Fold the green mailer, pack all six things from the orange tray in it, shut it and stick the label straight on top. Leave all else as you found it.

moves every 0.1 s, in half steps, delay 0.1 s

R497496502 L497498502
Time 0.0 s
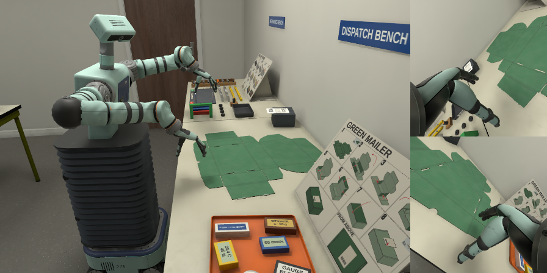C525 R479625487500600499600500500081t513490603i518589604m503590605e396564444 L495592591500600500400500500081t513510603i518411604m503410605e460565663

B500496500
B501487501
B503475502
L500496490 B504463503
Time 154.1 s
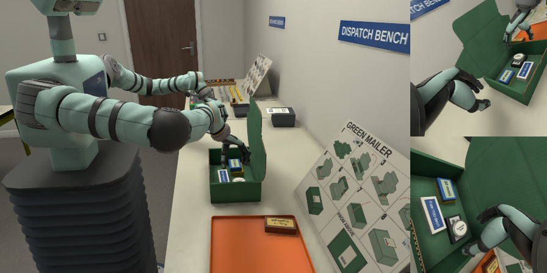C525 R517620453502598480588507547065t512500605i518577605m503578605e475557381 L506609523501597474408511538025t513480604i517442606m503442605e425583585

R517512375500446500500e445478403
R542520394500444500500
R561524412502444499500
R574526425500444497500
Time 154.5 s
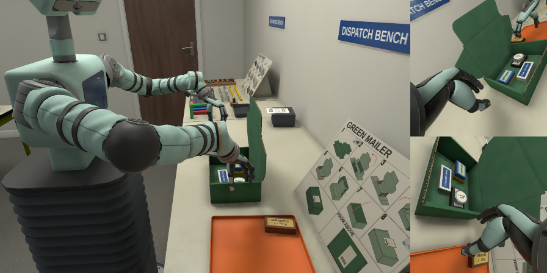C525 R521623428510598483563507577065t513500605i518577605m503578605e464553359 L506608523501597474408511538025t513480604i517442606m503442605e425583585

R580526430501444494500
R576524438502446496500
R564522448502454496500
R545516463500466497500
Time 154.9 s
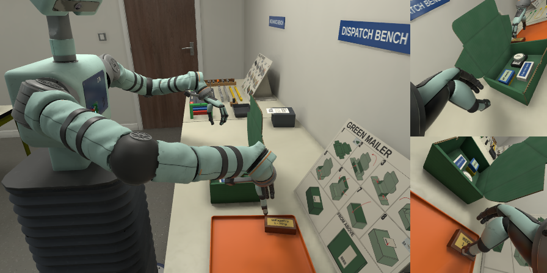C525 R539629413517598490526506596065t513500605i518577605m503578605e465562363 L506609523501597474408511538025t513480604i517442606m503442605e425583585

R518508481500482497500
R502500496
R497496500
hold
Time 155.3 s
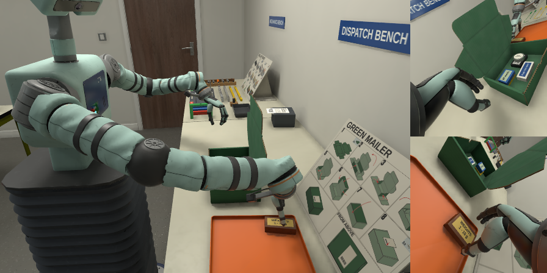C525 R545632408519598494511504599065t513500605i518577605m503578605e468568371 L506609523501597474408511538025t513480604i517442606m503442605e425583585

hold
hold
R498496501
R497496502
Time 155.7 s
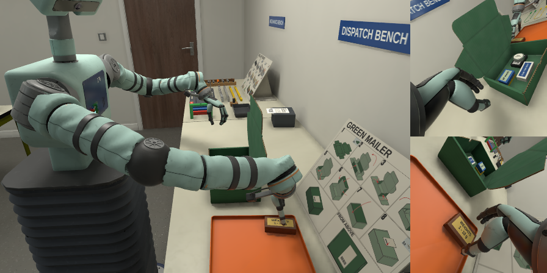C525 R545632408520598494511504599065t513500605i518577605m503578605e468568371 L506609523501597474408511538025t513480604i517442606m503442605e425583585

hold
hold
R498514504500502500500i500499500m500499500
R499532506500504500500t500504500i500495500m500495500
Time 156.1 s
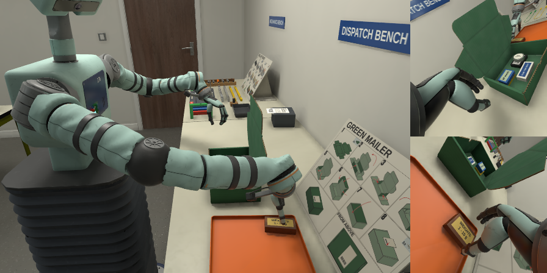C525 R545632409520598493511504599065t513500605i518577605m503578605e468568371 L506608523501597474408511538025t513480604i517442606m503442605e425583585

R499538506500504500500
R498536504i500496500m500495500
R497534502t500504500
R497528500i500498500m500499500
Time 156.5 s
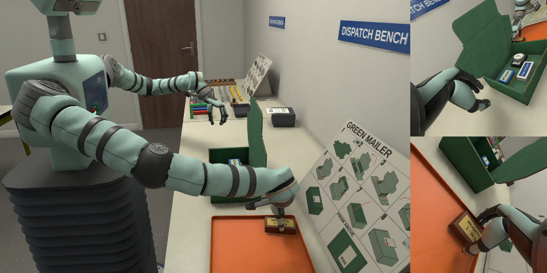C525 R545641410519598493513504599056t513504605i518573605m503573605e469573375 L506609523501597474408511538025t513480604i517442606m503442605e425583585

R496514498t500509500i500494500m500497500
R496502501t500500499i500499500m500499500
Rt500499500i500501500m500501500
Rt500497500i500503500
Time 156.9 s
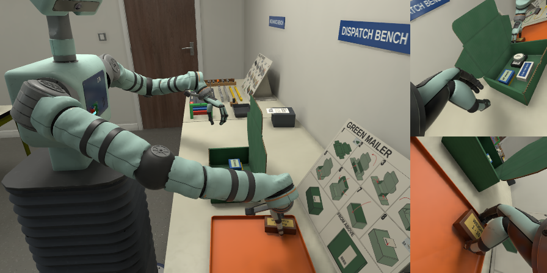C525 R545644410519598493513504599049t513509604i518569605m503570605e469575378 L506609523501597474408511538025t513480604i517442606m503442605e425583585

Rt500503500i500497500m500497500
R497498500t500505500i500495500m500495500
hold
Rt500505500i500495500m500495500
Rt500505500i500495500m500495500
